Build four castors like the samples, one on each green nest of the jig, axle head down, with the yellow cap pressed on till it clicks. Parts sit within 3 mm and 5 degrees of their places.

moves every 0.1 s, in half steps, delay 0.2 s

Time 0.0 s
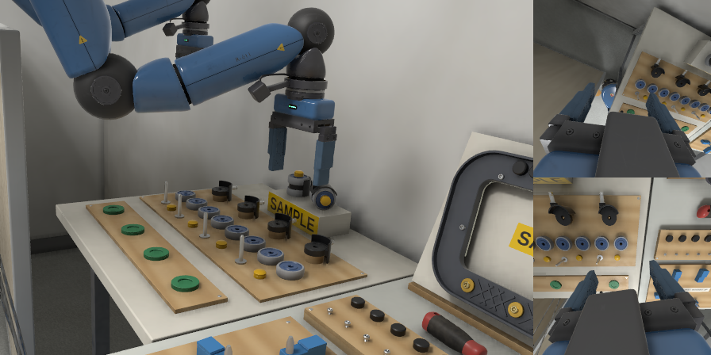C515 R516558469500600500567500426094e441524453 L456539600500600500567500426094e390503560

hold
B500496497
B499487488
B497475477
B495464467
R507506487 B495458462
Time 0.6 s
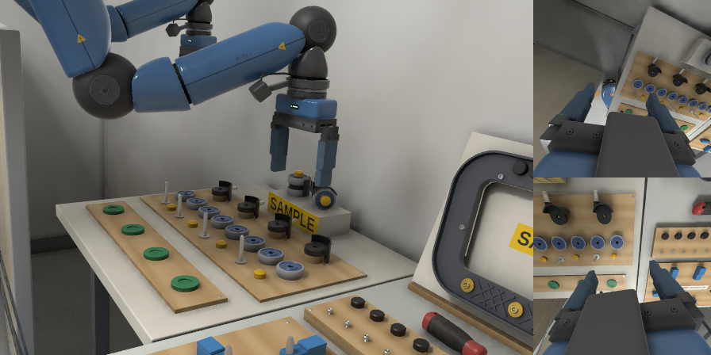C515 R518557460501600499564499423094e444524446 L462539594501600499564499423094e396503555

B495456460
B495460463
B495468470
B497479480
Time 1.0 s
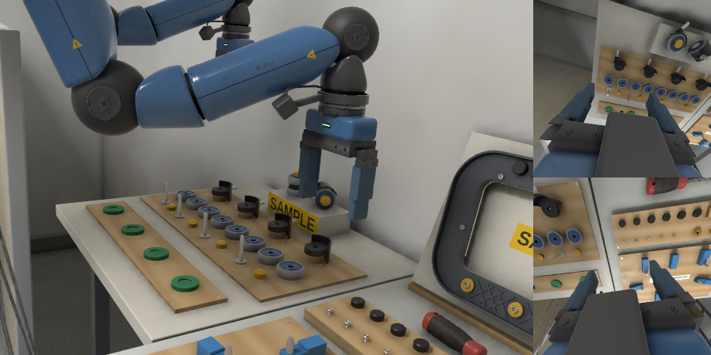C515 R527559423500600500555501416094e450524420 L488539562500600501555501416094e416503534

B499492491
hold
hold
hold
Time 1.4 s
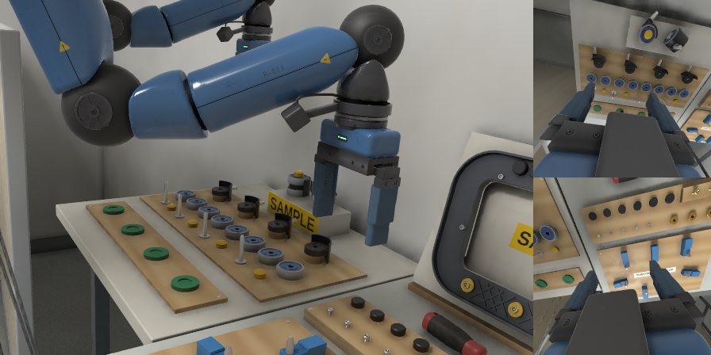C515 R527558412500600500552500414094e451524412 L494539553500600500552501414094e422503527

hold
hold
L501496492
hold
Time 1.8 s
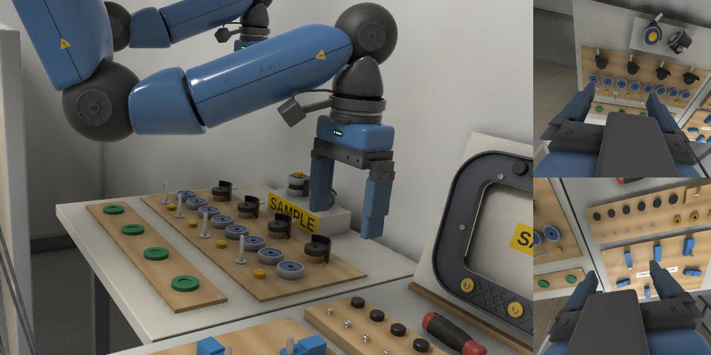C515 R527558414500600500552500414094e451524413 L493539554500600500552500414094e422503527

hold
hold
hold
R500508500e500508500 L500508498e500508500
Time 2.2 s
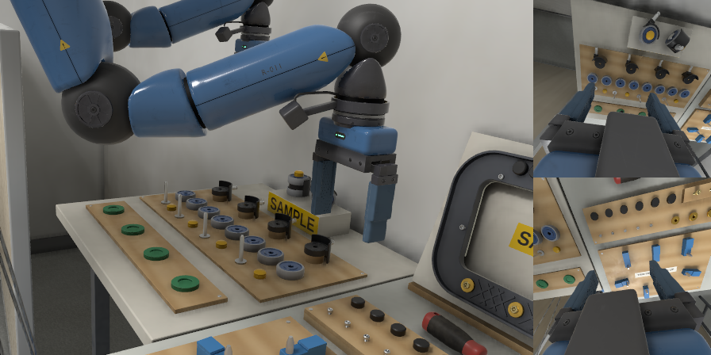C515 R527558413500600500552500414094e451524412 L493539554500600500552500414094e422503527

R500524496e500524500 L500522496e500524500
R500540496e500538500 L500538498e500538500
R500548500e498544500 L500548500e498544500
R500550502e498542500 L500550502e498544500
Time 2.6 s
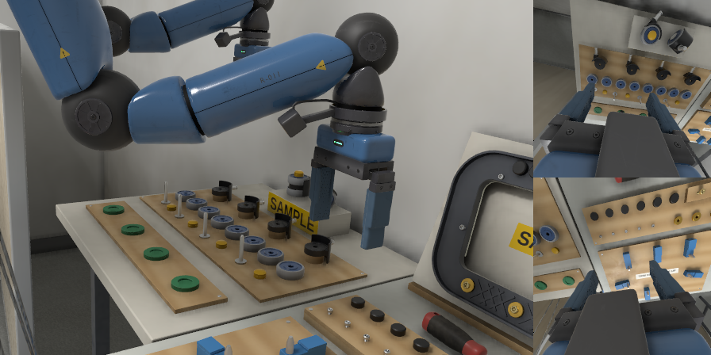C515 R527563413500600500552500414094e451528412 L493544554500600500552500414094e422508527

R500544502e498542500 L500546502e500542500
R500532500e502540500 L500534500e502540500
R500516500e504530500 L500516498e504528500
hold
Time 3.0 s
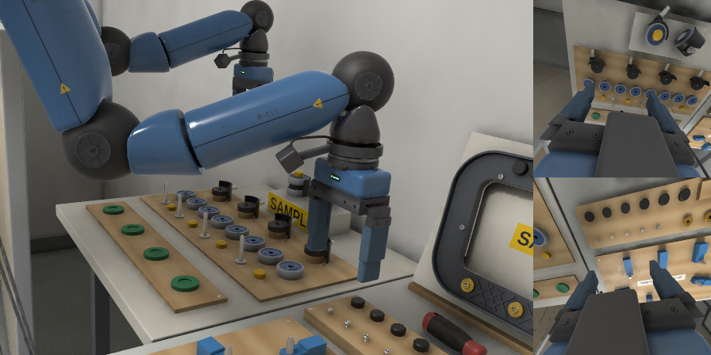C515 R527573413500600500552500414094e451538412 L493554554500600500552500414094e421517527

hold
R498500500
L498500502
R498500500500500500460 L498500502500500500460
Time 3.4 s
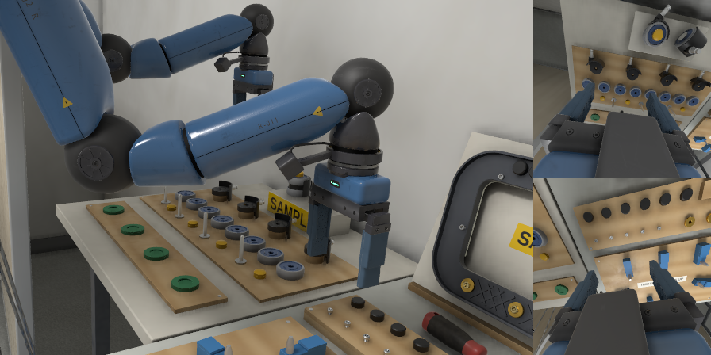C515 R528573413500600500552500414094e451539412 L494554554500600500552500414094e422519527

R495502506500500500460 L496502498500500500460
R490504515500500500460 L492508495500500500460
R482508536 L483514490
R472510556500500500460 L473522487
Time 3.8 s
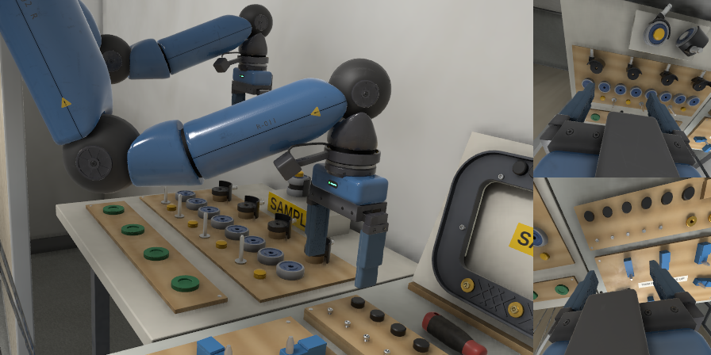C515 R527574415500600500552500414081e450539413 L493555553500600500552500414093e421520527

R463512573500500500460 L462534482500500500460
R455516586500500500473 L454542477500500500462
R453518590 L448546473
R453518590 L447548471
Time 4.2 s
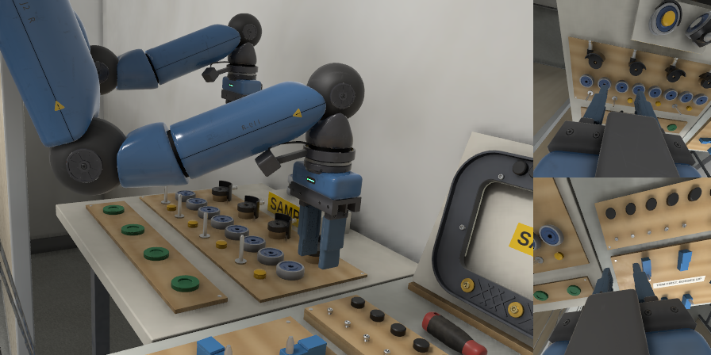C515 R519577430500600499552499414026e444542417 L485562549500600500552500414035e413527523

R455518590 L447548471
R455518590 L447548471
R453520590 L446550473
R453520590 L448548473
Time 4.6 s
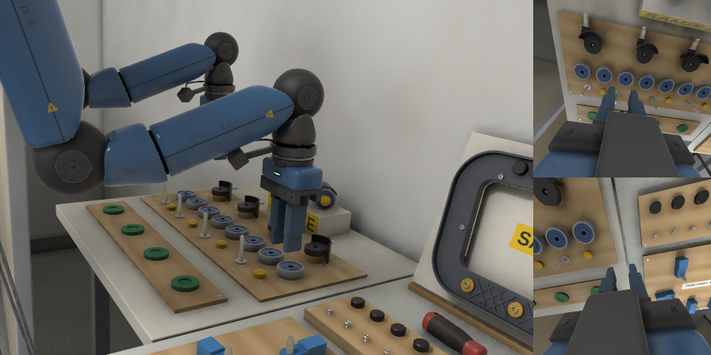C515 R509581450500600499552499414026e438543421 L473573543500600500552500414026e400536518

R455516588 L452544475
R458516582 L458538478
R465514573 L466530483
R472512560 L473524485
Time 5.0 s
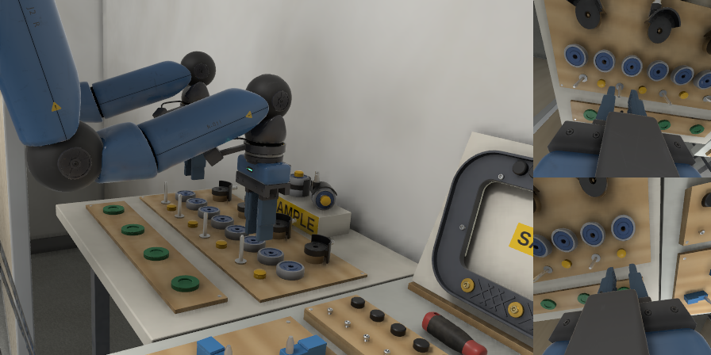C515 R499585469500600499552499414026e435543425 L463583538500600500552500414026e388541513

R480508540 L483518490
R487504525 L489510493
R493502511 L494504495
R498500504
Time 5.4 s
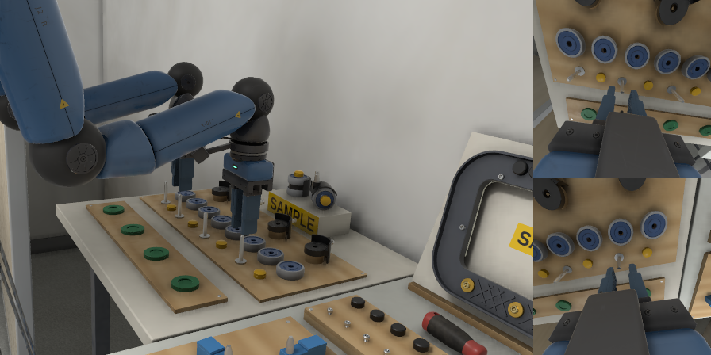C515 R494587479500600499552499414026e435543428 L458587535500600500552500414026e383543511

hold
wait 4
R500498498
hold
R500500498
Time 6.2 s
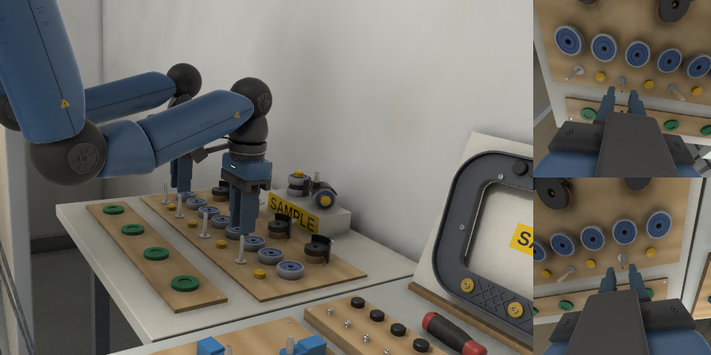C515 R494587480500600500552500414026e435543428 L458587535500600500552500414026e383543511

hold
hold
R500508500 L498508500
R502518500 L498518500
R502530500 L500530500
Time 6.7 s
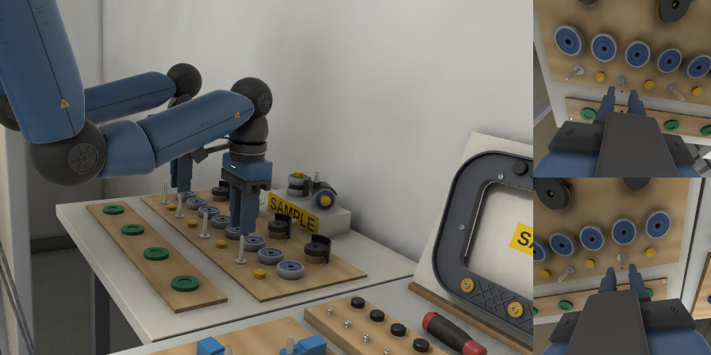C515 R494587480500600500552500414026e435543428 L458587535500600500552500414026e383543511

R500538500 L500538500
R500532500 L500532500
R500522500 L500520500
L500510500
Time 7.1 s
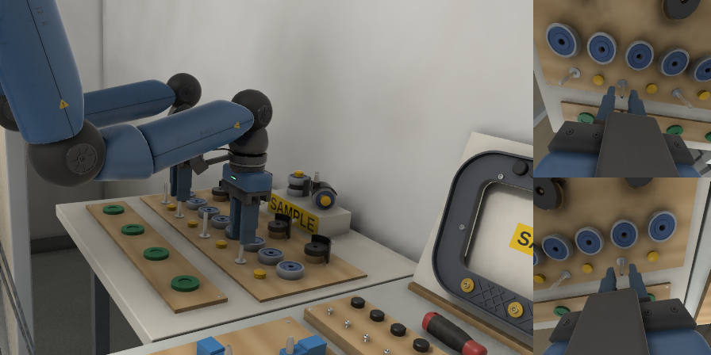C515 R494594480500600500552500414026e434543427 L458594535500600500552500414026e382543511

R500502500
hold
R500500500500500500474 L500498500500500500474
hold
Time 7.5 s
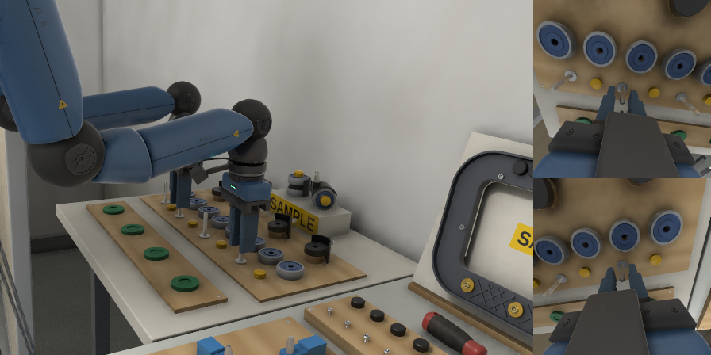C515 R494596480500600500552500414026e434543427 L458596535500600500552500414026e382543511

hold
hold
hold
hold
R500496500 L500498500
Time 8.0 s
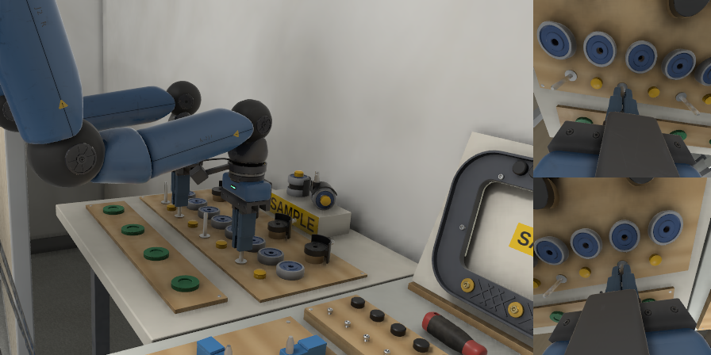C515 R494596480500600500552500414007e434543427 L458596535500600500552500414007e382543511

R498486500 L500488500
R494476499 L496476500
R472466499 L474466499
R444462500 L450462501
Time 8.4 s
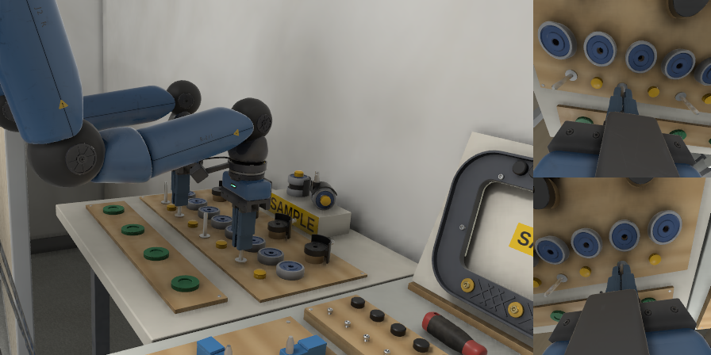C515 R494594480500600500552500414006e434543427 L458594535500600500552500414006e382543511

R415474502 L422474500
R398492500 L403490501
R394500500 L398500500
R401500500 L405500501
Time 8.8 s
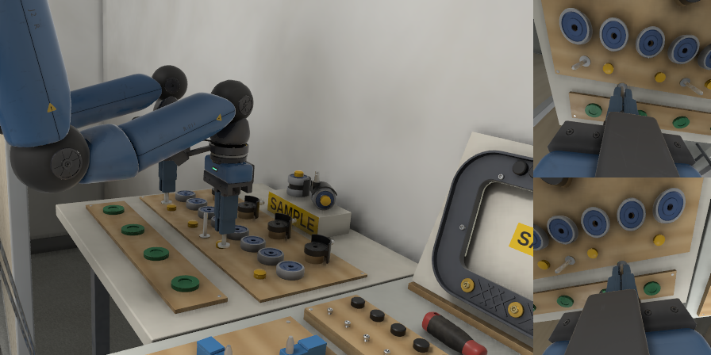C515 R480588480500600500552500414006e425545421 L445588535500600500552500414006e369546507

R417500502 L422500500
R436500502 L440500502
R458500502 L460500502
R476500502 L478500500
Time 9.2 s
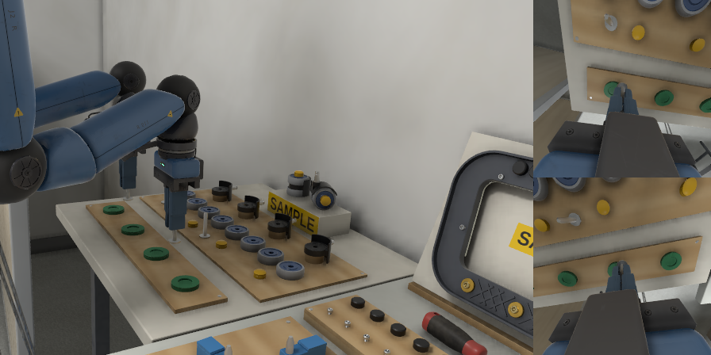C515 R460588480501600500552499414006e418546414 L426588536500600500552500414006e354546501

R488500501 L490500499
hold
hold
hold
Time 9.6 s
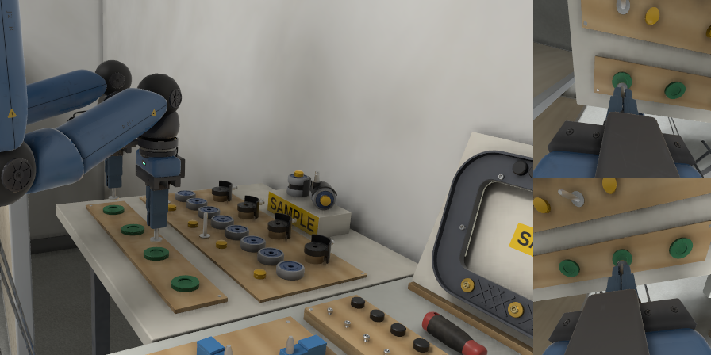C515 R455588480500600500552500414006e417546412 L421588536500600500552500414006e352545500

L500500500
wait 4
R500508500 L500508500
R502518500 L500518500500498500500
R502522500500498500500 L500524500
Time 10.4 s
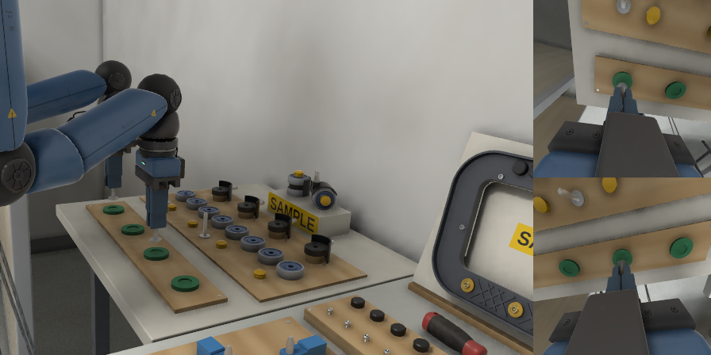C515 R455589480500600500552500414006e417546412 L421589536500600500552500414006e352545500

R502522498 L500524500
R500518500 L500518500
R500512500 L500510500
R500506500 L500506500
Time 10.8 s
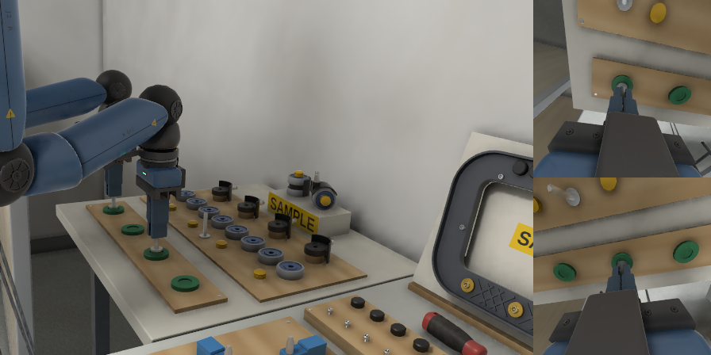C515 R456594480500600500552500415006e416546412 L421594536500600500552500415006e351545499

hold
hold
R500500500500500500514 L500502500500500500514
hold
hold
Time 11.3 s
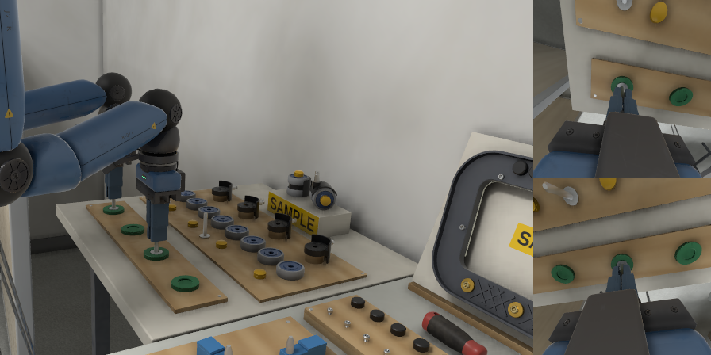C515 R456594480500600500552500415006e416546411 L421594536500600500552500415006e351545499

hold
hold
R500500500
hold
hold
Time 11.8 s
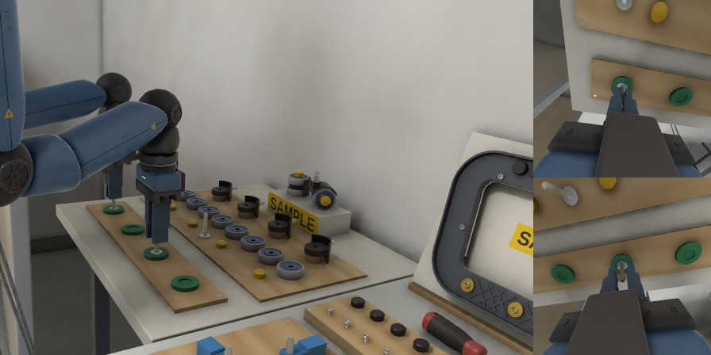C515 R455595480500600500552500415020e416546411 L421594536500600500552500415006e351545499

hold
hold
R500492500500500500506 L500492500500500500506
R500482500 L498482500
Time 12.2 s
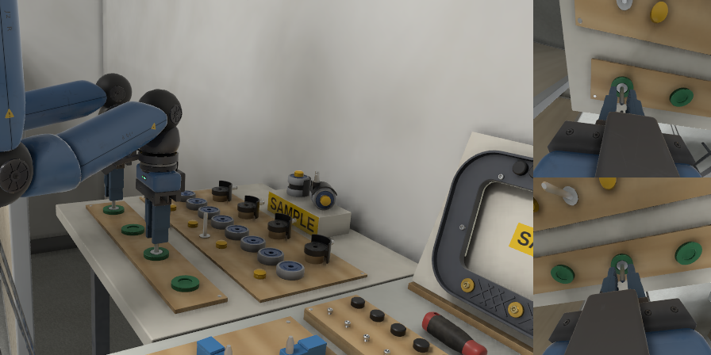C515 R456595480500600500552500415020e416546411 L421595536500600500552500415020e351545499

R502462504 L504464502
R505440509 L511446509
R519446528 L529452527
R542480560 L557480550
